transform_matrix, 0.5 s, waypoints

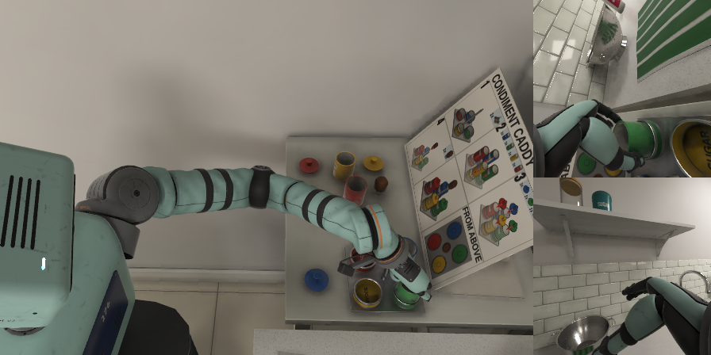R 461 -207 347, 68 53 -51, 72 -58 37, 81, tips 13 -10 103, 18 89 104, 3 89 105. L 607 226 59, 21 30 -93, -82 58 0, 33, tips 14 -8 104, 13 -69 105, 5 -38 52. Base. Camera 387 -188 874, -9 63 -77, 99 13 -2
right matrix: 0.102 0.725 0.681 0.461 0.621 -0.582 0.526 -0.207 0.777 0.369 -0.509 0.347; gripper: 0.081; thumb: 0.013 -0.010 0.103; index: 0.018 0.089 0.104; middle: 0.003 0.089 0.105
left matrix: -0.538 -0.817 0.209 0.607 -0.760 0.577 0.298 0.226 -0.364 0.002 -0.931 0.059; gripper: 0.033; thumb: 0.014 -0.008 0.104; index: 0.013 -0.069 0.105; middle: 0.005 -0.038 0.052
base: 0.000 0.000 0.000

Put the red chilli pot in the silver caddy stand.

right matrix: 0.102 0.725 0.681 0.461 0.621 -0.581 0.525 -0.207 0.777 0.370 -0.510 0.347
left matrix: -0.542 -0.816 0.200 0.603 -0.762 0.578 0.292 0.236 -0.354 0.006 -0.935 0.172; gripper: 0.038; thumb: 0.013 -0.004 0.104; index: 0.013 -0.074 0.105; middle: 0.005 -0.037 0.061
